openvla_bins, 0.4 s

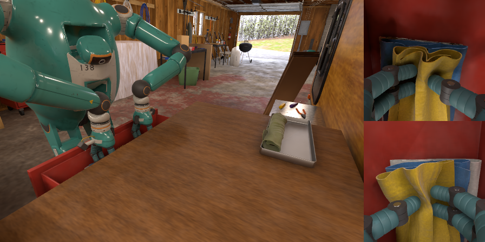R -269 159 695, -5 91 41, -87 -24 43, 10, tips 0 -13 140, 12 15 143, -12 14 143. L -166 88 857, -3 91 41, 87 23 -44, 12, tips 0 12 140, 12 -16 143, -12 -17 143. Base. Camera 1138, 3 -91 -41

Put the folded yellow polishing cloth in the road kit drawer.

128 129 128 128 128 128 12 128 119 134 128 134 131 128 132 132 129 128 128 128 128 128 16 128 137 135 128 123 132 128 123 132 128 128 128
